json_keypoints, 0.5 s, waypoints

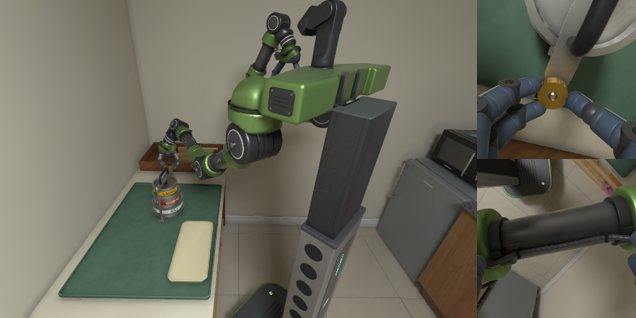R 276 -198 1513, 0 0 -100, 100 0 0, 126, tips 0 -75 146, 12 74 147, -12 74 147. L 742 138 1042, 0 0 -100, 55 84 0, 19, tips 0 17 145, 12 -22 147, -12 -16 147. Base. Camera -289 667 1697, 61 -63 -48, -71 -70 3
{"right": {"points": [276.0, -197.7, 1633.1, 202.5, -197.7, 1513.3, 348.6, -197.7, 1512.8], "thumb": [0.0, -74.8, 145.6], "index": [11.5, 73.6, 146.7], "middle": [-11.5, 73.6, 146.7]}, "left": {"points": [742.4, 137.6, 1162.0, 752.8, 154.3, 1042.0, 731.6, 121.9, 1042.0], "thumb": [0.0, 16.9, 145.0], "index": [11.5, -21.5, 147.3], "middle": [-11.5, -16.2, 146.9]}, "base": [0.0, 0.0, 0.000]}

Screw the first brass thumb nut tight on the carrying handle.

{"right": {"points": [275.8, -197.5, 1633.1, 202.4, -197.6, 1513.3, 348.5, -197.6, 1512.9]}, "left": {"points": [740.2, 140.4, 1183.7, 756.6, 166.2, 1063.7, 723.3, 115.4, 1063.6], "thumb": [0.0, 28.7, 145.7], "index": [11.5, -28.2, 146.5], "middle": [-11.5, -29.5, 146.5]}, "base": [0.1, 0.0, -0.001]}
